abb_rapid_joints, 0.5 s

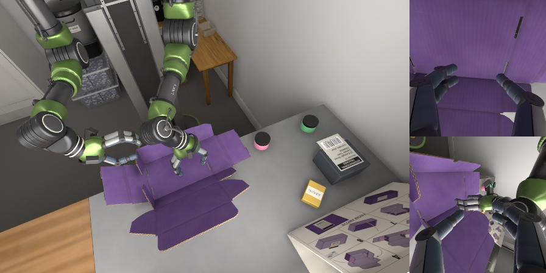R joints 10 -7 108 22 -96 -99, 434 -119 201, 6 87 -48, -12 49 86, 51, tips 0 -34 145, 12 34 147, -12 34 147. L joints -34 13 69 -35 -98 -54, 491 28 55, 12 -4 -99, 1 100 -4, 69, tips 0 43 146, 12 -45 147, -12 -42 146. Torso joints 725. Base. Camera 847 -5 753, -54 15 -83, 38 92 -8
T_ROB_R: MoveAbsJ [10.0,-7.1,107.9,21.9,-96.4,-98.8], vmax, fine, tool0;
T_ROB_R: g_MoveTo 50.6;
T_ROB_R: Set_thumb [0.0,-33.7,145.3];
T_ROB_R: Set_index [11.5,33.9,146.7];
T_ROB_R: Set_middle [-11.5,33.9,146.7];
T_ROB_L: MoveAbsJ [-33.7,13.2,68.8,-34.9,-98.0,-54.3], vmax, fine, tool0;
T_ROB_L: g_MoveTo 69.0;
T_ROB_L: Set_thumb [0.0,42.6,145.9];
T_ROB_L: Set_index [11.5,-44.7,147.2];
T_ROB_L: Set_middle [-11.5,-42.2,146.3];
Set_torso [724.9];
Set_base [0.0,0.0,0.0];

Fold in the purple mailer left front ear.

T_ROB_R: MoveAbsJ [-19.6,-7.1,103.6,-15.9,-90.0,-70.2], vmax, fine, tool0;
T_ROB_R: g_MoveTo 59.6;
T_ROB_R: Set_thumb [0.0,-38.7,145.3];
T_ROB_R: Set_index [11.5,37.9,147.0];
T_ROB_R: Set_middle [-11.5,37.9,147.0];
T_ROB_L: MoveAbsJ [-5.8,-7.6,105.0,-8.3,-94.1,-76.8], vmax, fine, tool0;
T_ROB_L: g_MoveTo 79.0;
T_ROB_L: Set_thumb [0.0,48.4,145.7];
T_ROB_L: Set_index [11.5,-48.1,146.8];
T_ROB_L: Set_middle [-11.5,-47.8,146.2];
Set_base [-0.2,0.0,0.0];
